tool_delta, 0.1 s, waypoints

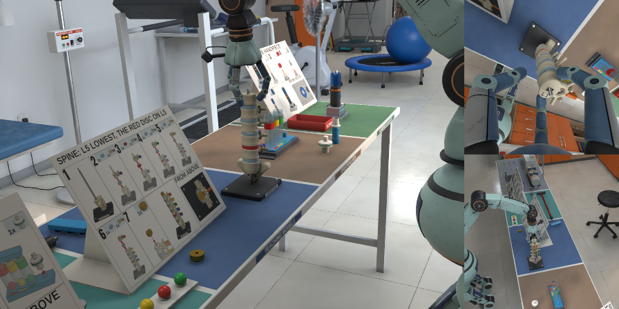R 21 325 1402, 4 100 8, 44 -9 90, 53, tips 0 -35 147, 30 17 147, -30 16 147. Base. Camera 590, -2 32 95, 100 5 0

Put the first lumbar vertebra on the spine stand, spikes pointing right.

R500500500501501500505t500498500i502502500m498502500 B501500500
